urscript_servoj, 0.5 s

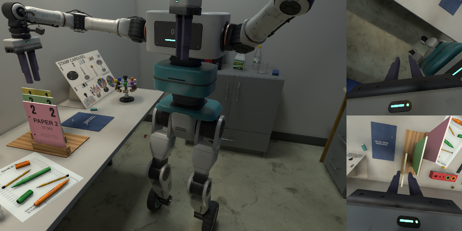R joints 113 80 -103 85 -87 99 83, 414 -539 1026, 0 1 -100, 98 20 0, 28. L joints 120 31 -77 113 125 -103 48, 306 94 1176, 0 -1 -100, -67 -74 0, 32. Torso joints 387. Base. Camera 968 380 1313, -81 -38 -44, -44 90 2
servoj([1.9645, 1.4008, -1.8001, 1.4810, -1.5108, 1.7344, 1.4506]) # right
rq_move(200) # right
servoj([2.0885, 0.5424, -1.3456, 1.9778, 2.1890, -1.8056, 0.8311]) # left
rq_move(192) # left
set_torso([0.387])
set_base([0.000, 0.000, 0.0000])

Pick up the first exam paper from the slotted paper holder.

servoj([1.9636, 1.4020, -1.7992, 1.4777, -1.5187, 1.7293, 1.4451]) # right
